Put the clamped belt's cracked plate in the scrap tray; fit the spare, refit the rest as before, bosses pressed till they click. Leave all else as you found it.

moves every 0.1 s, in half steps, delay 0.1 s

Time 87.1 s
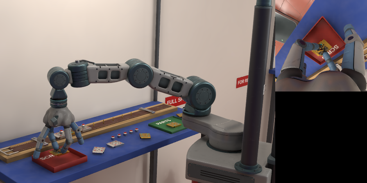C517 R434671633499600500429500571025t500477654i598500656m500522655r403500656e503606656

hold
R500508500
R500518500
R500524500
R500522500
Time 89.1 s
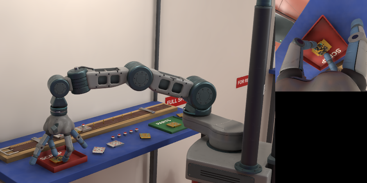C517 R434679633499600500429500571046t500466656i616500645m500531656r383500645e503608656

R501472502t500500501r495500495
R503468503t500502499i502500498
R516472512
R532480526
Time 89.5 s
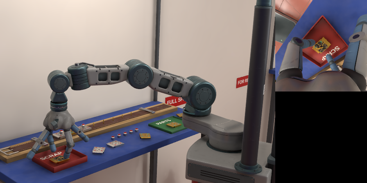C517 R434673633499600500429500571057t500462658i624500638m500538658r377500639e503606657

R553488549
R570494566
R581498573
R583500574e584476549
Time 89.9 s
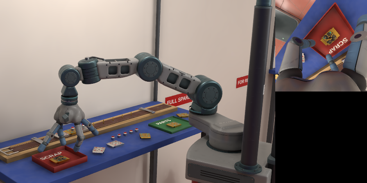C517 R444671643499600500429499571057t500462657i624500638m500538658r376500638e514600664

R583500574e583478545
R584500576e584472541
R584500576e583468537
R584502576
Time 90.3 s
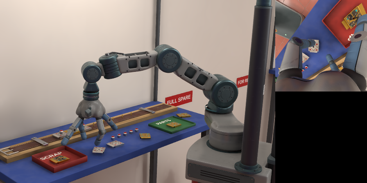C517 R462671658499600500429499571057t500462657i624500638m500538658r376500638e532593674

R584500576
R583498574
R583500574
R584500576
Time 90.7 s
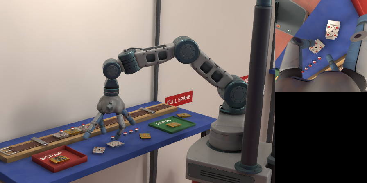C517 R480671674499600500429499571057t500462657i624500638m500538658r376500638e550586680

R584500576e573476517
R583500574e570480514
R583500574e564478515
R581500575e562478514
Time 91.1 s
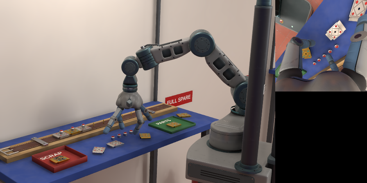C517 R498671690499600500429499571057t500462657i624500638m500538658r376500638e566580684

R584500576e560482512
R585500574
R583502574
R581500575
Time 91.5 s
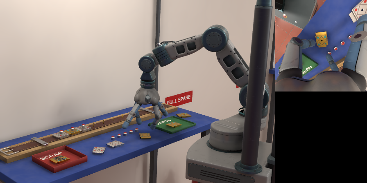C517 R516671706499600500429499571057t500462657i624500638m500538658r376500638e579576687

R583500574
R581500575
R578502572e539498512
R570506566e534504509
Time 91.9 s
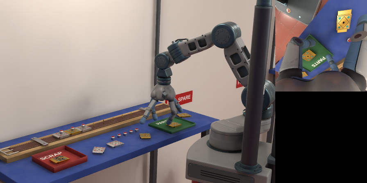C517 R533671722499600500429499571057t500462657i624500638m500538658r376500638e589573690

R555512547502502499500
R534518532
R517520518
R508516508
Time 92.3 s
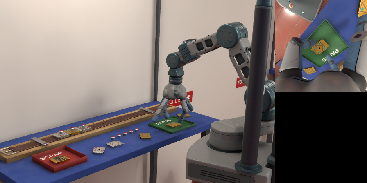C517 R545674733499600500430499571057t500462657i624500638m500538658r376500638e594574692

R502512501
R498508501
R498504499
hold
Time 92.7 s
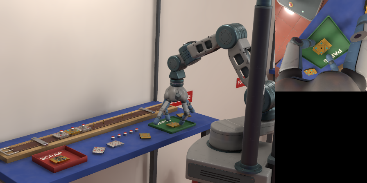C517 R546676734499600500430499571057t500462657i624500638m500538658r376500638e594575693

hold
R500500500
R500502500t500504501m500494500
R500508500499500498500
R499516498t500505500m500494500
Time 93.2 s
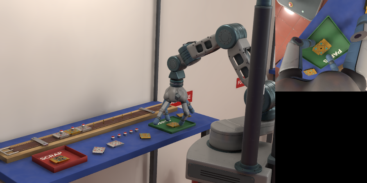C517 R546677734499600500430499571055t500463657i624500638m500537658r376500638e594575693

R498518499t500506500m500494500
R499514498t500506500m500494500
R502510499t500505500m500495500
R500510500t500502499m500498499
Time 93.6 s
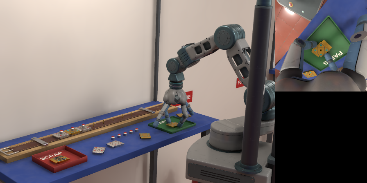C517 R546679733500600500430500571041t500469658i624500638m500530658r376500638e592576694

Rt500510495i497500503m500484493r502500502
Rt500520491i493500506m500470485r504500504
Rt500525487m500462477r507500506
Rt500522489i493500505m500465480r507500505
